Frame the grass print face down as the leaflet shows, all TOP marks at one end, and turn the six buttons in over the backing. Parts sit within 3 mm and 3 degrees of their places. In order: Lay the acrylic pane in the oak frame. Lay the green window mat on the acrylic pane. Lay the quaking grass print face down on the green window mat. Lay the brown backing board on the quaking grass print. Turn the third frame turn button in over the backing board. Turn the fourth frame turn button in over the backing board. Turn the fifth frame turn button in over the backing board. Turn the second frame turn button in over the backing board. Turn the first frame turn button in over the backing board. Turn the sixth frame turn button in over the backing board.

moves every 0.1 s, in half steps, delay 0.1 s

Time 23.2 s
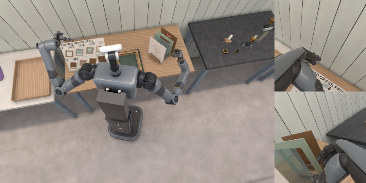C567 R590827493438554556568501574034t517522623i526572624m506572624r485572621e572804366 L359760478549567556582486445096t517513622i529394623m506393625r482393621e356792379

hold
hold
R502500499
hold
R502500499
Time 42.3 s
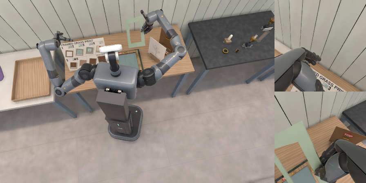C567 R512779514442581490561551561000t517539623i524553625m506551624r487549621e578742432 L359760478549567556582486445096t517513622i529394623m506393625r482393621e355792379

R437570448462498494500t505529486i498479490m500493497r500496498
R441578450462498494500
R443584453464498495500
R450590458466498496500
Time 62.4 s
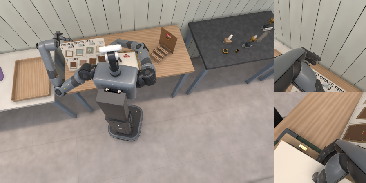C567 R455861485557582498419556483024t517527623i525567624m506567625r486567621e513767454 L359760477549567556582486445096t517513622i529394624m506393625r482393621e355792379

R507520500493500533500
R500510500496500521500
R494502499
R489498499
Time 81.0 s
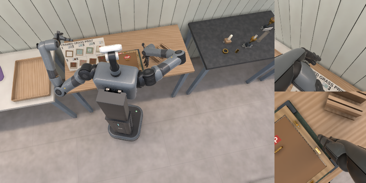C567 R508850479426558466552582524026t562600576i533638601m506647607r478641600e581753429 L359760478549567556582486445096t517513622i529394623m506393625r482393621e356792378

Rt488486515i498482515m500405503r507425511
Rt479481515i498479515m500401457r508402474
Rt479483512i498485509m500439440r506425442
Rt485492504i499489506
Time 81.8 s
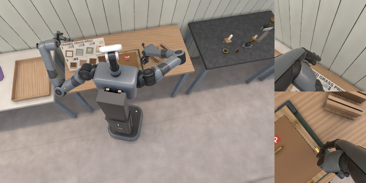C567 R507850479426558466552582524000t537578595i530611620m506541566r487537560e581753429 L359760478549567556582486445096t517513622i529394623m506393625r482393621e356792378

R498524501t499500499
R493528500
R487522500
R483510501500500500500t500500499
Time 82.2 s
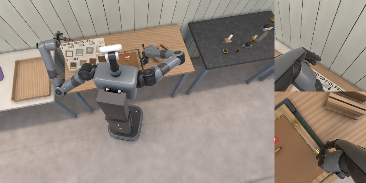C567 R507854479426557466552582524000t535577595i530611620m506541565r487537559e579756430 L359760478549567556582486445096t517513622i529394623m506393625r482393621e356792379

R479504499
R478500497
R478500491
R479500486i500498501e495496506
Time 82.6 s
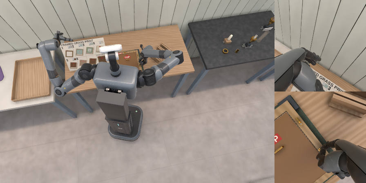C567 R503855479426558465552582524000t535577594i530611620m506541565r487537559e578758432 L359760478549567556582486445096t517513622i529394623m506393625r482393621e356792379

R484500482
R490498480
R495498484
R498486497
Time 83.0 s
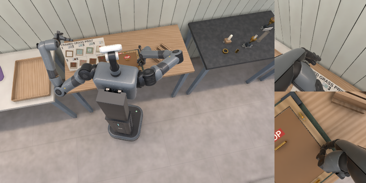C567 R499855476426558466552582524000t535577594i530611620m506541565r487537559e577757433 L359760478549567556582486445096t517513622i529394623m506393625r482393621e355792379

R499476516i500497501
R502478549
R503488579i500500499
R503496599i500501499
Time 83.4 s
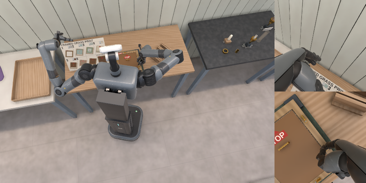C567 R499852480426558466552582524000t535577594i529609621m506541565r487537559e577756434 L359759477549567556582486445096t517513622i529394623m506393625r482393621e355792379

R503500606
R504500603i500501500e440520544
R504502593e436518542
R500512566
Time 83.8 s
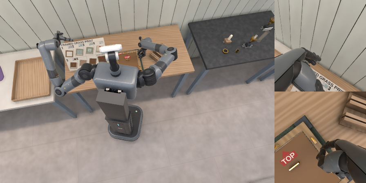C567 R500851502426557465552582524000t535577594i530610620m506541565r487537559e566760442 L359760478549567556582486445096t517513622i529394623m506393625r482393621e355792379

R497524535
R491522512
R484510502
R478504497
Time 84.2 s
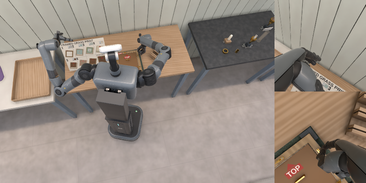C567 R500855511426557465551582524000t535577594i530610620m506541565r487537559e557765447 L359760478549567556582486445096t517513622i529394623m506393625r482393621e355792379

R474502495
R473500488
R478500481
R487500480
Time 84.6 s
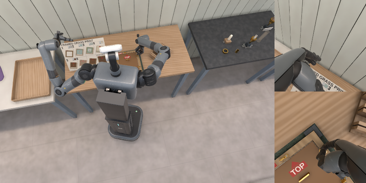C567 R494855510426557465552582524000t535577594i530611620m506541565r487537559e556765448 L359760478549567556582486445096t517513622i529394624m506393625r482393621e355792379

R494498482
R498486497i500498501
R493476510
R466478524
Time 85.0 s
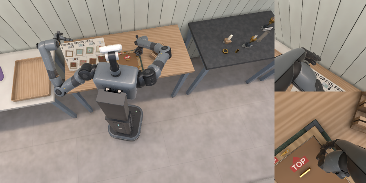C567 R492854507426557465552582525000t535577594i530611620m506541565r487537559e557764447 L359760478549567556582486445096t517513622i529394624m506393625r482393621e355792379

R434486533
R415492538i500501500e416510532
R408496541e402510527
R409498540
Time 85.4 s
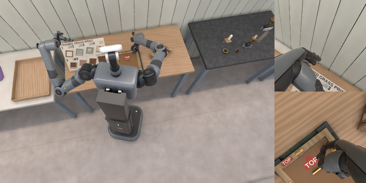C567 R481851514426557465552582524000t535577594i529609621m506541565r487537559e546765452 L359760477549567556582486445096t517513622i529394624m506393625r482393621e355792379

R415496538
R434498528
R456498519
R480498510
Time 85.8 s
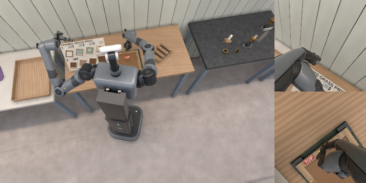C567 R463850522426557465552582524000t535577594i530610621m506541565r487537559e523769455 L359760478549567556582486445096t517513622i529394623m506393625r482393621e355792379

hold
hold
hold
R502514499
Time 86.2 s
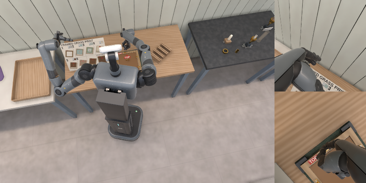C567 R461850523426557465552582524000t535577594i530610621m506541565r487537559e517770454 L359760478549567556582486445096t517513622i529394623m506393625r482393621e355792379

R502526496
R501526492
R500518487
R502510483
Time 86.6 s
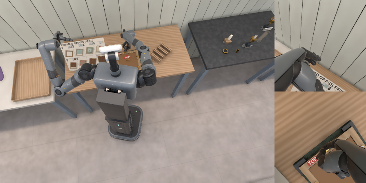C567 R461854522426557465552582524000t535577594i530610621m506541565r487537559e516772453 L359760478549567556582486445096t517513622i529394623m506393625r482393621e355792379

R503504478
R504500476
R507500477i500501499e541486504
R514500479 L499500498
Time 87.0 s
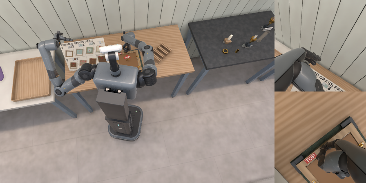C567 R461855518426557466552582524000t535577594i530610621m506541565r487537559e527770454 L359760478549567556582486445096t517513622i529394623m506393625r482393621e355792379

R518500484i500500499
R520500490
R519498495
R507490500i500502500 L504500502
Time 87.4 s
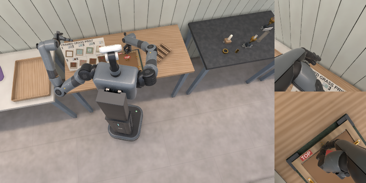C567 R464855514426557465552582525000t535577594i529606621m506541565r487537559e533769454 L359760477549567556582486445096t517513622i529394623m506393625r482393621e355792379

R490482497i500503499
R469480479i500503499
R450484458i500502499
R438492442i500501500
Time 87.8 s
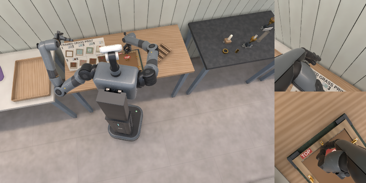C567 R462852513426557465552582524000t535577594i529609621m506541565r487537559e534767454 L360760478549567556582486445096t517513622i529394623m506393625r482393621e355792379

R433496436e491486505 L498498497
R430498433
R432500434
R440506442
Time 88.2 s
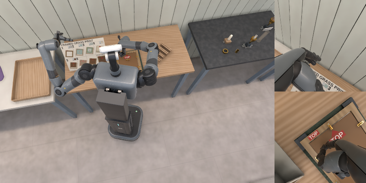C567 R448851500426557466552582524000t535577594i530610620m506541565r487537559e533764455 L359759477549567556582486445096t517513622i529394623m506393625r482393621e356792378

R456508456
R478516474
R501524492
R516518501
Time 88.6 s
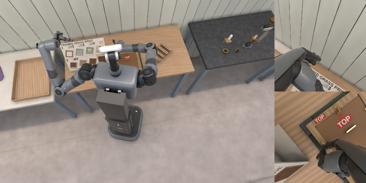C567 R438853490426558465552582524000t535577594i530610621m506541565r487537559e529765455 L359760477549567556582486445096t517513622i529394624m506393625r482393621e356792378

R524506502
R525500503e518490501
R525500506i500502499
R523500513i500503499
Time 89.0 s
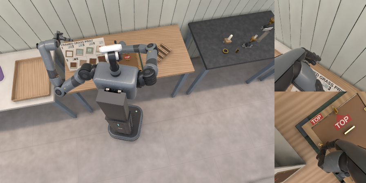C567 R442856490426557465552582524000t535577594i529608621m506541565r487537559e532766455 L359760477549567556582486445096t517513622i529394624m506393625r482393621e356792378

R519500518 L501500502
R512500519
R505498516i500502499
R502488503i500502499
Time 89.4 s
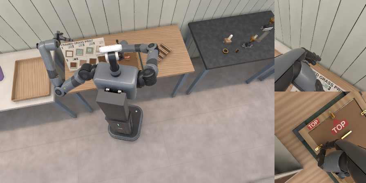C567 R446856494426557465552582524000t535577594i529609621m506541565r487537559e533766455 L359760478549567556582486445096t517513622i529394623m506393625r482393621e355792379

R500476487i500503499 L499500498
R497478457
R497486427i500499500e528474501
R496490407e532474498
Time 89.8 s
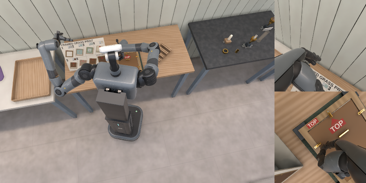C567 R446852490426558466552582524000t535577594i530612620m506541565r487537559e536763455 L359760478549567556582486445096t517513622i529394623m506393625r482393621e355792379

R499494400e530480497
R497498401e525488496
R496498410e518494497
R496498430e509496498
